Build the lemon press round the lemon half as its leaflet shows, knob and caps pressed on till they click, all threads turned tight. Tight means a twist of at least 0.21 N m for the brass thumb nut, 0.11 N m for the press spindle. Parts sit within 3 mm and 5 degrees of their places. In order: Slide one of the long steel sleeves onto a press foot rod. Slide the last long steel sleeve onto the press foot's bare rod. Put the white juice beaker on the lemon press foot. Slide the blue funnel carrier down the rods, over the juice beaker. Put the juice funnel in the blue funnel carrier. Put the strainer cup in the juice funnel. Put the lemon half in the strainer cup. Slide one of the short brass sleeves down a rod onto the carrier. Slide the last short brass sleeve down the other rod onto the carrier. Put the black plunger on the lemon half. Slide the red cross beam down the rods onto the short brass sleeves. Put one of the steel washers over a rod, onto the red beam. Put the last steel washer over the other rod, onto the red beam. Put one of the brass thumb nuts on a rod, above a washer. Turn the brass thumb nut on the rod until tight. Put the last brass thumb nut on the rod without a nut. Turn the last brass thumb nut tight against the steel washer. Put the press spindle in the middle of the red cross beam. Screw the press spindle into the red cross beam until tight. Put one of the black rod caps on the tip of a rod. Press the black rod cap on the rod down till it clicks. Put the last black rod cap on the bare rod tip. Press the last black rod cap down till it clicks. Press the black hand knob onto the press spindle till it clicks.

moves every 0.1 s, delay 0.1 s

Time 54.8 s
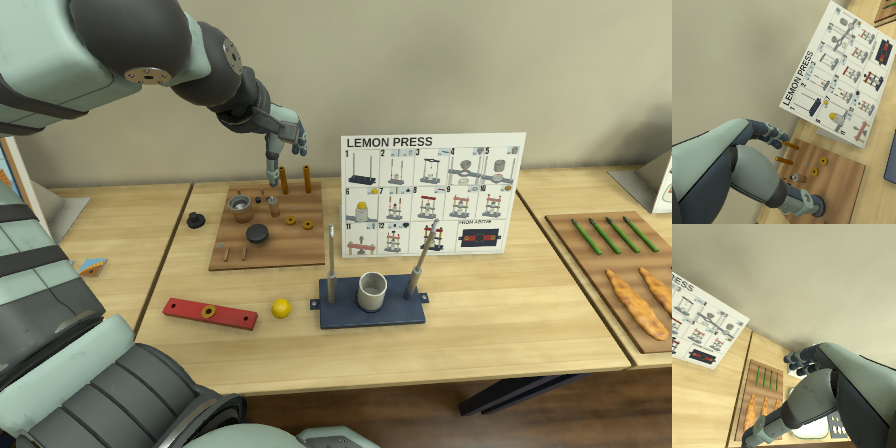C550 R599527313500600500544500590081t513490603i518589604m503590605r489590602e558509242 L480572344500600500464500407072t512503605i520418605m506419605r492466555e411531299 E526549

hold
L500500498
hold
B499498503
B498495508
B496491513
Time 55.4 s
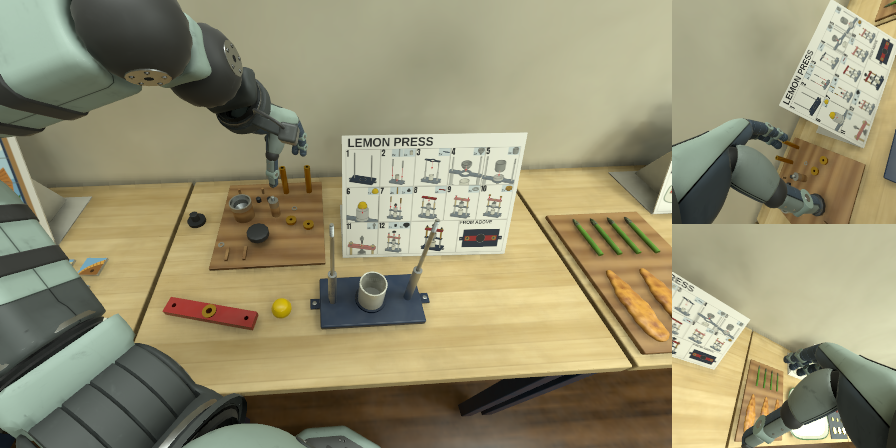C550 R599527313500600500544500590081t513490603i518589604m503590605r489590602e559509241 L480572344500600500464500407072t512503605i520418605m506419605r492466555e412531299 E526549

B494487519
B493483525
B492479530
B490475536
B489472541
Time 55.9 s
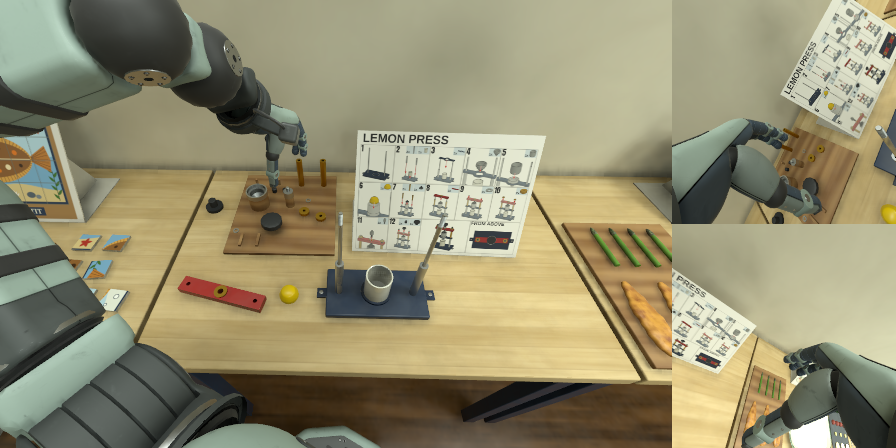C550 R599527313500600500544500590081t513490603i518589604m503590605r489590602e559509241 L480572344500600500464500407072t512503605i520418605m506419605r492466555e412531299 E526549

B487469546
B486465551
B485462555
B485459559
B484456563
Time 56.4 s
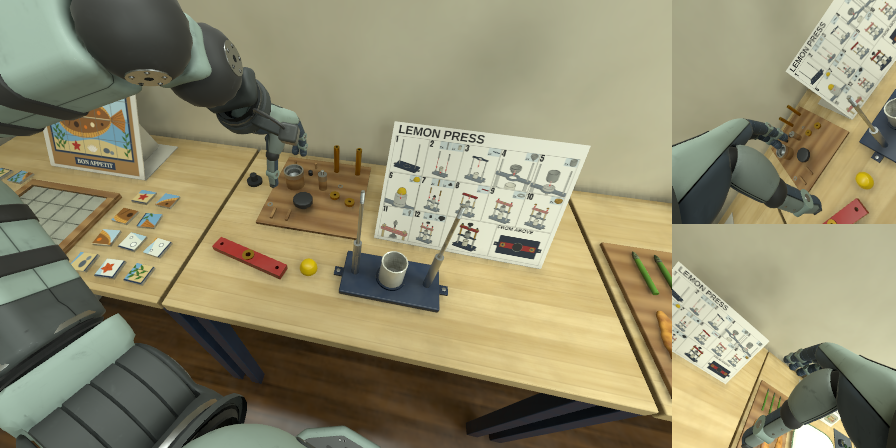C550 R599527313500600500544500590081t513490603i518589604m503590605r489590602e558509242 L480572344500600500464500407072t512503605i520418605m506419605r492466555e412531303 E526549

B483454567
B482452571
B482449574
B481447576
B480446577
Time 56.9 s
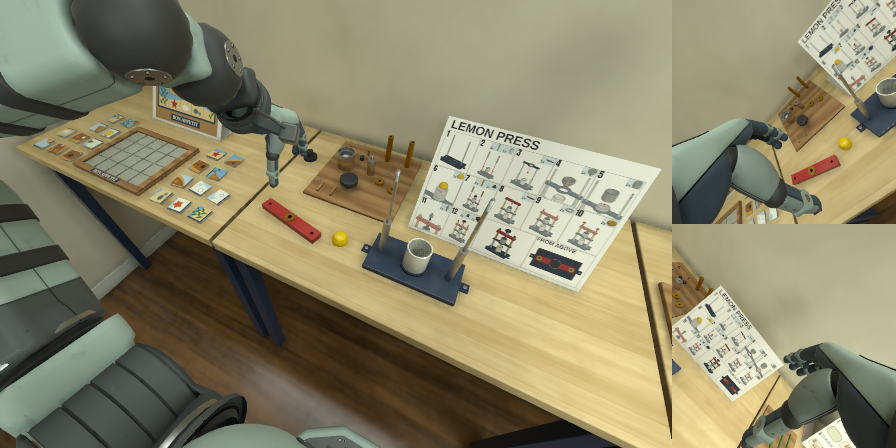C550 R599527313500600500544500590081t513490603i518589604m503590605r489590602e558509242 L480572344500600500464500407072t512503605i520418605m506419605r492466555e412531304 E526549

B480444580
B480443582
B480443583
B480442584
B480442584
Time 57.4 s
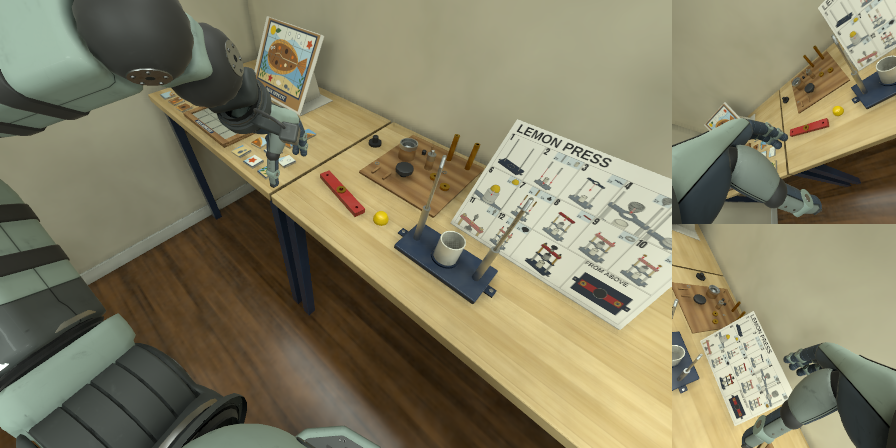C550 R599527313500600500544500590081t513490603i518589604m503590605r489590602e558509242 L480572344500600500464500407072t512503605i520418605m506419605r492466555e413531305 E526549

B479442583
B479443583
B480443582
B481444580
B481446578
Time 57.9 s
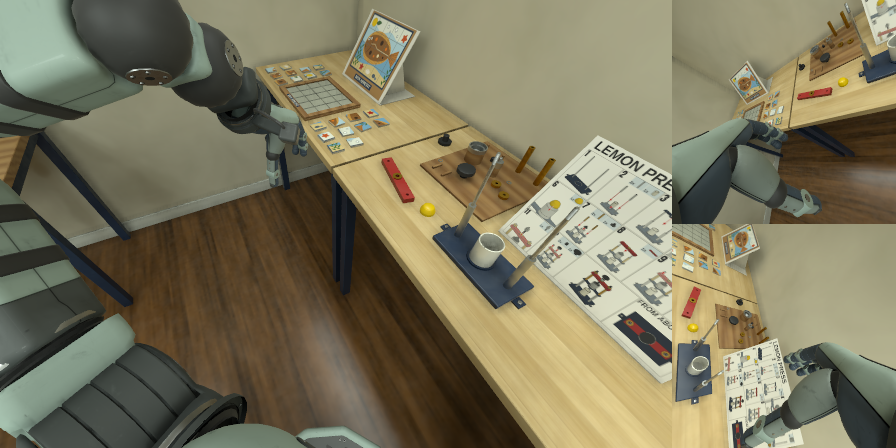C550 R599527313500600500544500590081t513490603i518589604m503590605r489590602e559509242 L480572344500600500464500407072t512503605i520418605m506419605r492466555e412531300 E526549

B481447576
B481449574
B482452571
B483453568
B484456563
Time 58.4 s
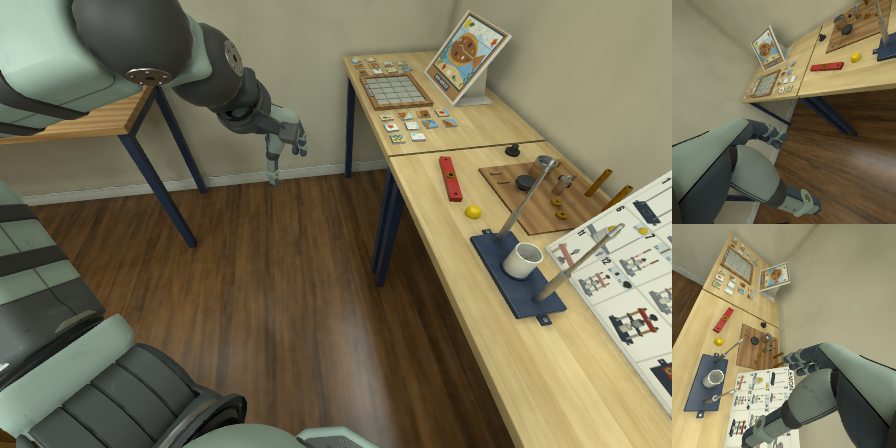C550 R599527313500600500544500590081t513490603i518589604m503590605r489590602e559509242 L480572344500600500464500407072t512503605i520418605m506419605r492466555e412531300 E526549

B484459560
B485462556
B486464551
B488468546
B489472542
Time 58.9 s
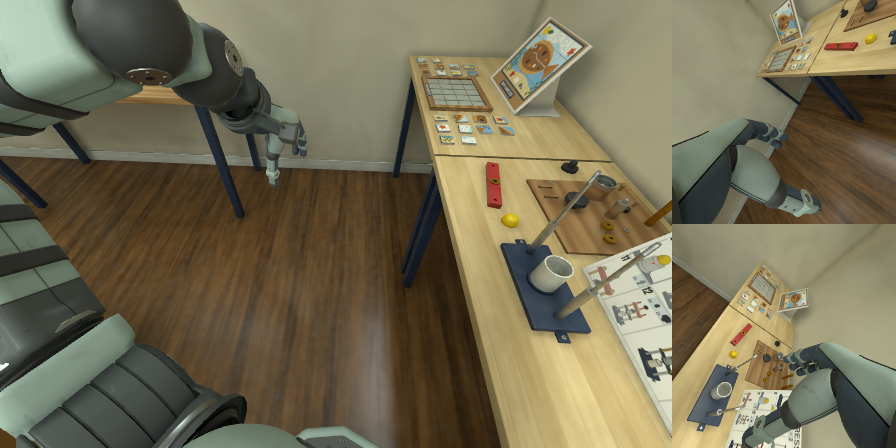C550 R599527313500600500544500590081t513490603i518589604m503590605r489590602e558509243 L480572344500600500464500407072t512503605i520418605m506419605r492466555e412531303 E526549

B490475537
B491479531
B493483526
B494486520
B496490514
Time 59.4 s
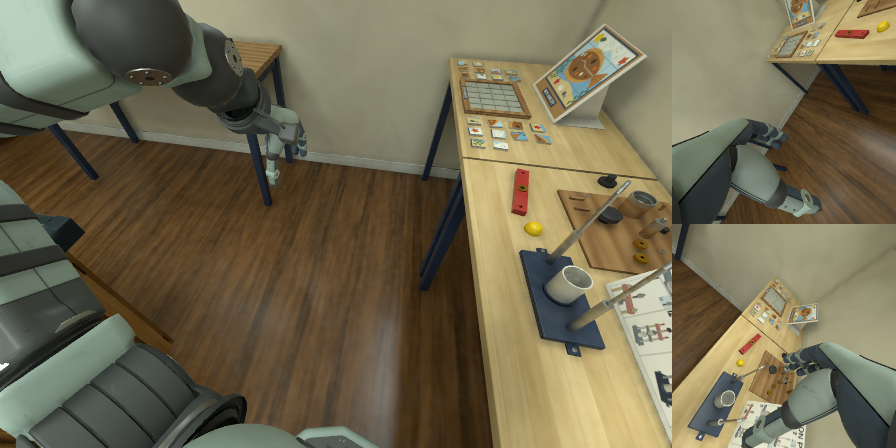C550 R599528313500600500544500590081t513490603i518589604m503590605r489590602e559509242 L480572344500600500464500407072t512503605i520418605m506419605r492466555e411531300 E526549

B498494509
hold
hold
hold
hold
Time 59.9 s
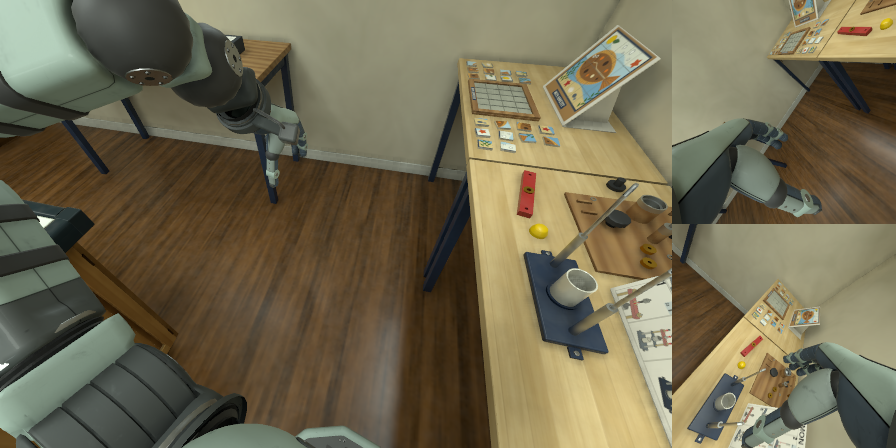C550 R599528313500600500544500590081t513490603i518589604m503590605r489590602e559509242 L480572344500600500464500407072t512503605i520418605m506419605r492466555e411531299 E526549

hold
hold
hold
hold
hold
R500502498e501503501 L500502498
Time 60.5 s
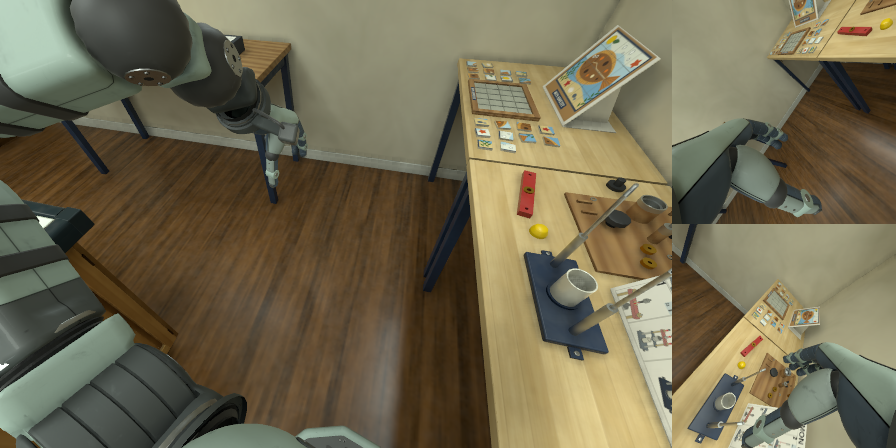C550 R599527313500600500544500590081t513490603i518589604m503590605r489590602e558509242 L480572344500600500464500407072t512503605i520418605m506419605r492466555e411531299 E526549

R500508498e501509501 L500508498e501509501
R500516498e500517501 L500515499e501516501
R500523498e497521502 L500522499e500521501
R500526498e495522503 L500525499e500522501
R500523498e498521502 L500523499e500522501
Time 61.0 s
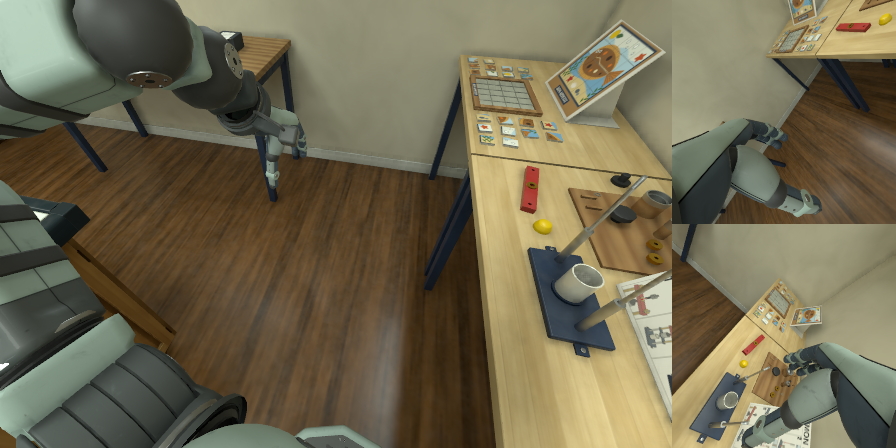C550 R599529313500600500544500590081t513490603i518589604m503590605r489590602e556509242 L480574344500600500464500407072t512503605i520418605m506419605r492466555e411531300 E526549

R500520498e501521501 L500519498e501520501
R501519498e502520501 L501518498e501520501
R501519498e502520501 L501519498e501520501
R500516498e506520499 L500516499e502518500
R500509498e510516498 L500508499e502513499
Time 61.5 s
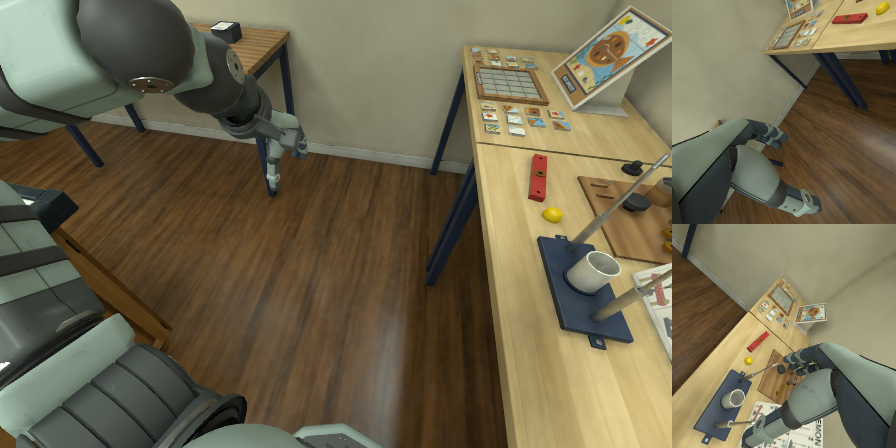C550 R599529313500600500544500590081t513490603i518589604m503590605r489590602e557510242 L480574344500600500464500407072t512503605i520418605m506419605r492466555e411532300 E526549

hold
hold
hold
R500500499
hold
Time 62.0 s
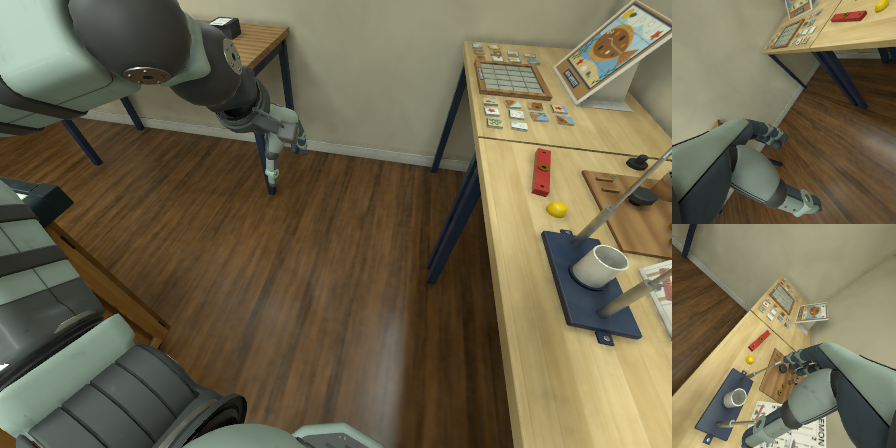C550 R599527313500600500544500590081t513490603i518589604m503590605r489590602e559509242 L480572344500600500464500407072t512503605i520418605m506419605r492466555e411531299 E526549

E492497
E469490
E437480
E404470
E378462
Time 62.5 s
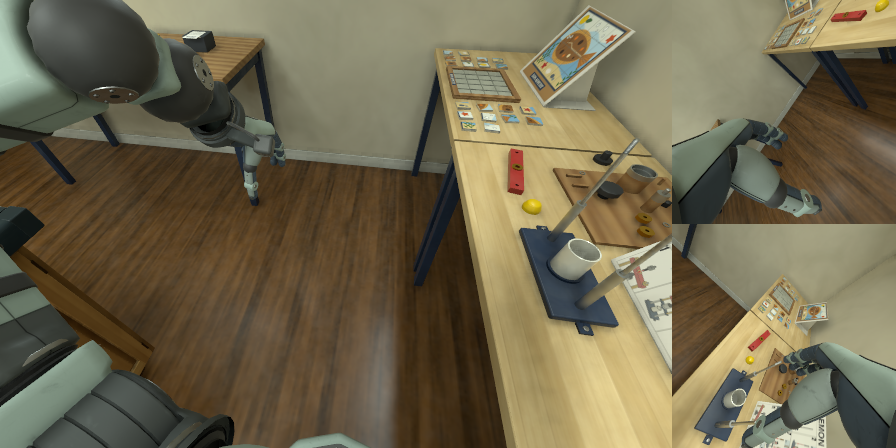C546 R578529332500600500523500597081t513490603i518589604m503590605r489590602e555510254 L455573336500600500485500401072t512503605i520418605m506419605r492466555e398532277 E513545

E364458
E363457
E375461
E400469
E434480
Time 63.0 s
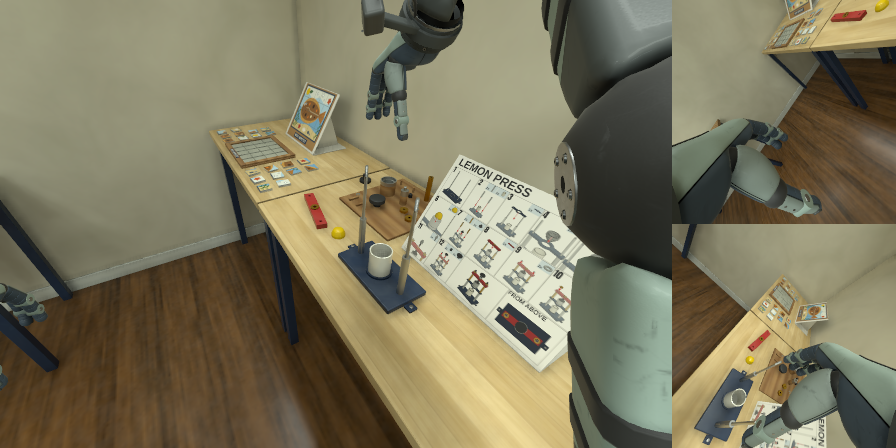C533 R494533357500600500454500589081t513490603i518589604m503590605r489590602e527515282 L398578281500600500553500415072t512503605i520418605m506419605r492466555e392537199 E473532

hold
hold
hold
hold
hold
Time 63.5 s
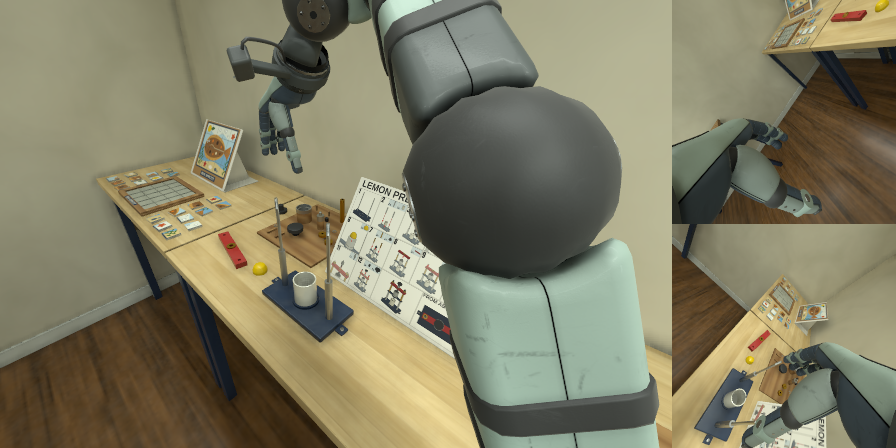C531 R479534355500600500444500583081t513490603i518589604m503590605r489590602e520515285 L392579268500600500562500422072t512503605i520418605m506419605r492466555e397537186 E466530

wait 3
Ri501500500r500491501
Rm501500500r500464495
Ri502500500m502500500r502446473
Rr502455456
hold
Rr501495479
